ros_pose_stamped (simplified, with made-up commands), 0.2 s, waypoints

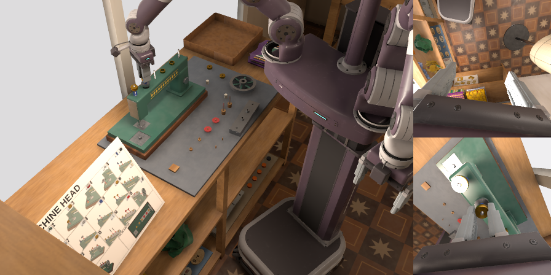R 402 -521 266, 0 -1 -100, -8 -100 1, 24. L 294 358 432, 0 0 -100, 0 100 0, 94. Base. Camera 946 574 1230, -41 -54 -73, -79 61 -1
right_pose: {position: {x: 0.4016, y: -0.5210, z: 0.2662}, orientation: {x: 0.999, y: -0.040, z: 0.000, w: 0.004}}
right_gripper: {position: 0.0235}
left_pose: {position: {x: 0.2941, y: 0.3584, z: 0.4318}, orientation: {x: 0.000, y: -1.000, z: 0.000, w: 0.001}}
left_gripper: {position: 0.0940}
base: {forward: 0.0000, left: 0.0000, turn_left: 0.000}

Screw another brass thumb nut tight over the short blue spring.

right_pose: {position: {x: 0.4019, y: -0.5212, z: 0.2675}, orientation: {x: 0.999, y: -0.040, z: 0.003, w: 0.006}}
right_gripper: {position: 0.0355}
